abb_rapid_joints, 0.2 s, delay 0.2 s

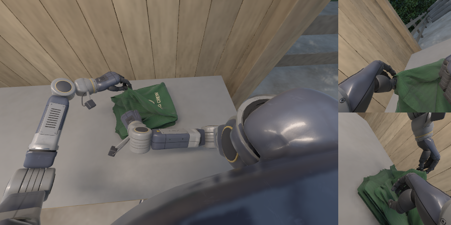R joints 28 23 -91 112 -24 -87 52, 420 -6 134, 28 -10 -96, 95 17 26, 24, tips 15 27 124, 21 66 125, 4 66 125, -12 67 122, -28 68 109. L joints 21 52 -54 70 92 -59 -56, 563 -46 226, 11 -48 -87, -19 85 -49, 0, tips 16 -56 120, 20 -67 126, 5 -39 120, -13 -51 121, -27 -53 109. Torso joints 641. Base. Head -28 58. Camera 94 -32 688, 46 -25 -85, -47 -88 0
T_ROB_R: MoveAbsJ [28.0,23.4,-90.7,112.0,-23.7,-87.3,52.2], vmax, fine, tool0;
T_ROB_R: g_MoveTo 24.4;
T_ROB_R: Set_thumb [15.0,26.8,124.2];
T_ROB_R: Set_index [20.8,66.4,125.1];
T_ROB_R: Set_middle [4.1,66.1,125.2];
T_ROB_R: Set_ring [-12.3,67.1,121.7];
T_ROB_R: Set_little [-27.9,68.4,108.9];
T_ROB_L: MoveAbsJ [21.3,52.2,-54.1,70.4,92.4,-58.9,-56.3], vmax, fine, tool0;
T_ROB_L: g_MoveTo 0.0;
T_ROB_L: Set_thumb [16.0,-55.5,119.9];
T_ROB_L: Set_index [20.3,-66.6,125.6];
T_ROB_L: Set_middle [4.9,-38.7,119.9];
T_ROB_L: Set_ring [-12.8,-51.3,121.1];
T_ROB_L: Set_little [-27.2,-52.7,108.7];
Set_torso [641.5];
Set_base [0.0,0.0,0.0];
Set_head [-28.0,58.1];

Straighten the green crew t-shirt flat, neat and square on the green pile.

T_ROB_R: MoveAbsJ [10.0,28.6,-76.6,102.7,-21.4,-92.2,57.6], vmax, fine, tool0;
T_ROB_R: g_MoveTo 24.3;
T_ROB_R: Set_thumb [15.0,26.9,124.2];
T_ROB_R: Set_index [20.7,67.2,124.8];
T_ROB_R: Set_middle [4.0,66.7,124.9];
T_ROB_R: Set_ring [-12.7,67.2,121.5];
T_ROB_R: Set_little [-27.8,68.5,108.9];
T_ROB_L: MoveAbsJ [18.0,54.3,-52.3,65.4,95.7,-60.8,-60.5], vmax, fine, tool0;
T_ROB_L: Set_thumb [19.7,-78.5,105.1];
T_ROB_L: Set_index [20.2,-45.8,117.7];
T_ROB_L: Set_middle [5.5,-38.0,119.0];
T_ROB_L: Set_ring [-12.8,-51.9,121.1];
T_ROB_L: Set_little [-27.1,-52.6,108.8];
Set_head [-27.9,58.1];
